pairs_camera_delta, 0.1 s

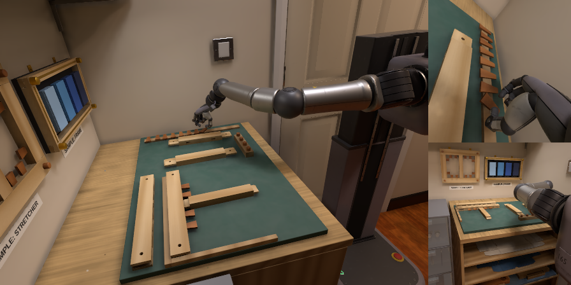R -46 -64 1013, 8 88 47, -87 -17 46, 12, tips 14 22 90, 14 57 91, 5 37 62, -8 34 55. Base. Camera 449, -8 -88 -46

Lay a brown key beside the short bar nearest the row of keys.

position x=+0 y=+11 z=+4 rotation rx=+0.0 ry=+0.5 rz=+0.2 thumb thumb_x=+0 thumb_y=+0 thumb_z=+0 index index_x=+0 index_y=+0 index_z=+0 middle middle_x=+0 middle_y=+0 middle_z=+0 ring ring_x=+0 ring_y=+0 ring_z=-1 | base forward=+0 left=+0 turn_left=+0.0
